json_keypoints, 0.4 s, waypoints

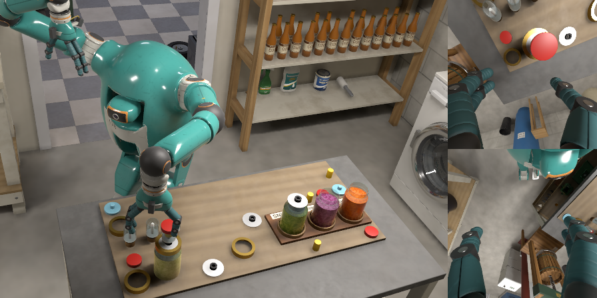R 282 -116 398, 0 0 -100, 0 100 0, 126, tips 0 -75 146, 12 74 147, -12 74 147. L 570 455 245, -1 -1 -100, -44 90 0, 92, tips 0 55 145, 12 -54 147, -12 -54 146. Base. Camera 1302 988 1259, -70 -34 -63, -51 85 10
{"right": {"points": [282.1, -116.2, 518.1, 282.3, -188.8, 397.9, 282.4, -42.7, 398.4], "thumb": [0.0, -74.9, 145.6], "index": [11.5, 73.6, 146.7], "middle": [-11.5, 73.6, 146.7]}, "left": {"points": [570.5, 455.4, 364.9, 545.4, 504.8, 244.7, 594.0, 404.3, 245.1], "thumb": [0.0, 54.8, 145.4], "index": [11.5, -54.0, 146.5], "middle": [-11.5, -53.7, 146.3]}, "base": [0.0, 0.0, 0.000]}

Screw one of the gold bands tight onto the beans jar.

{"right": {"points": [281.3, -114.9, 518.5, 282.0, -187.8, 398.4, 282.1, -41.7, 398.6]}, "left": {"points": [569.7, 457.0, 365.0, 545.0, 506.1, 244.7, 593.5, 405.9, 245.3], "thumb": [0.0, 54.6, 144.9], "index": [11.5, -54.1, 146.8], "middle": [-11.5, -53.9, 146.3]}, "base": [4.9, -6.3, -0.048]}
